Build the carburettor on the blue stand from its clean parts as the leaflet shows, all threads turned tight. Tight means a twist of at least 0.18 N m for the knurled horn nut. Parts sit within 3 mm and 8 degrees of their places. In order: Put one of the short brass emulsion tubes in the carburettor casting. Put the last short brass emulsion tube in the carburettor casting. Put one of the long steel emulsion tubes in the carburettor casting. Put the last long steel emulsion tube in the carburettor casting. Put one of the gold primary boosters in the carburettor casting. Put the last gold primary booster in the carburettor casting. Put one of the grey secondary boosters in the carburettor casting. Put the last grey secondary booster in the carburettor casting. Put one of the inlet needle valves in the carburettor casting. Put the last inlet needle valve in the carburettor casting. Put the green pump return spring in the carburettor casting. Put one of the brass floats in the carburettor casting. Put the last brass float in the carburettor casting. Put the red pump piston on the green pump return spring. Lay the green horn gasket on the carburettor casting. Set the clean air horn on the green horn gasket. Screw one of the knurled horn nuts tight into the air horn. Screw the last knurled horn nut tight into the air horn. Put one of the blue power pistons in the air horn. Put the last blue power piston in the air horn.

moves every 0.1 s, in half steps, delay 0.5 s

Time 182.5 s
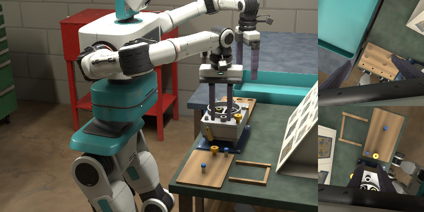C523 R539669615501600500401501511038e477603573 L575666718500600500526500403128e548609787

R493562495500434500500
R496548497500460500500
R497530499500482500500
R500512500
hold
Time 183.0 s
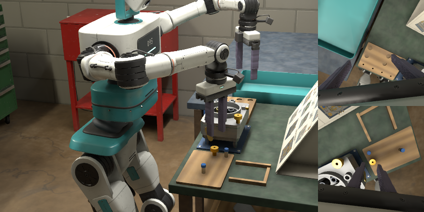C523 R535681613500600501425500433038e474610569 L575666718500600500526500403128e548609787

R500500500
hold
hold
R500508500
R499516498
